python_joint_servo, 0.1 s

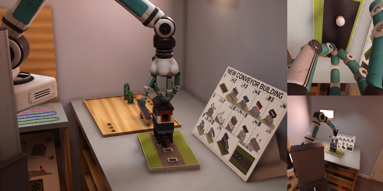R joints 57 27 103 0 50 38, 345 -446 197, 0 0 -100, -9 -100 0, 7, tips 0 -12 146, 90 -30 145, 7 8 146, -7 10 146, -90 -29 145. Torso joints 763. Base. Camera -912 -1141 661, 81 50 -30, 52 -85 -2
arm.servo_j([1.002, 0.468, 1.797, -0.002, 0.876, 0.659])
arm.gripper.move(0.007)
arm.move_thumb(0.000, -0.012, 0.146)
arm.move_index(0.090, -0.030, 0.145)
arm.move_middle(0.007, 0.008, 0.146)
arm.move_ring(-0.007, 0.010, 0.146)
arm.move_little(-0.090, -0.029, 0.145)
torso.move(0.763)
base.move(0.000, 0.000, 0.000)

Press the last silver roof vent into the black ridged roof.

arm.servo_j([1.001, 0.462, 1.797, -0.002, 0.885, 0.660])
arm.gripper.move(0.000)
arm.move_thumb(0.000, 0.002, 0.138)
arm.move_index(0.090, -0.029, 0.145)
arm.move_middle(-0.001, -0.002, 0.139)
arm.move_ring(0.000, 0.000, 0.139)
